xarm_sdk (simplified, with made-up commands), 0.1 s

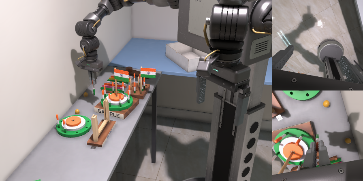R 370 -547 157, 0 0 -100, 47 -88 0, 7. L 495 394 506, 0 0 -100, 0 -100 0, 110. Base. Camera 1019 827 908, -49 -73 -47, -83 56 -2
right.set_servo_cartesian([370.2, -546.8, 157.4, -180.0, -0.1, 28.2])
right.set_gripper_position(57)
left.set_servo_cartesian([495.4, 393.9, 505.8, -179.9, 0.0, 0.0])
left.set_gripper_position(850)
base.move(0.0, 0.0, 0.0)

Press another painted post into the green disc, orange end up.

right.set_servo_cartesian([413.1, -507.6, 152.3, -180.0, -0.1, 28.2])
right.set_gripper_position(3)
left.set_servo_cartesian([495.2, 394.0, 505.8, -180.0, 0.0, 0.0])
base.move(0.2, 0.0, 0.0)
